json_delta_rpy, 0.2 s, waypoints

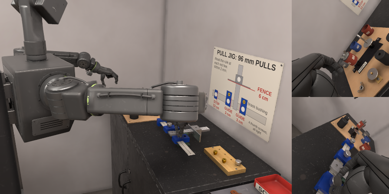R 530 -187 84, 3 0 -100, 31 95 1, 9, tips 14 23 105, 13 52 106, 5 37 60, -8 35 54, -18 33 49. L 513 379 161, 32 12 -94, -90 36 -26, 53, tips 12 -6 104, 20 -72 105, 5 -72 106, -8 -34 56, -18 -33 50. Base. Camera -132 -866 561, 55 77 -33, 81 -58 2

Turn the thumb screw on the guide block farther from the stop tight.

{"right": {"position": {"x": -0.2, "y": 0.3, "z": 0.3}, "grip": 0.18, "thumb": {"thumb_x": 2.0, "thumb_y": -4.0, "thumb_z": 0.0}, "index": {"index_x": -1.0, "index_y": 6.0, "index_z": 0.0}, "middle": {"middle_x": 0.0, "middle_y": -0.1, "middle_z": 0.0}, "ring": {"ring_x": 0.0, "ring_y": 0.0, "ring_z": 0.1}, "little": {"little_x": 0.1, "little_y": 0.0, "little_z": 0.0}}, "left": {"thumb": {"thumb_x": 0.0, "thumb_y": 0.1, "thumb_z": 0.0}, "index": {"index_x": 0.0, "index_y": -0.2, "index_z": 0.0}, "middle": {"middle_x": 0.0, "middle_y": -0.3, "middle_z": 0.0}, "little": {"little_x": 0.0, "little_y": -0.3, "little_z": -0.3}}}
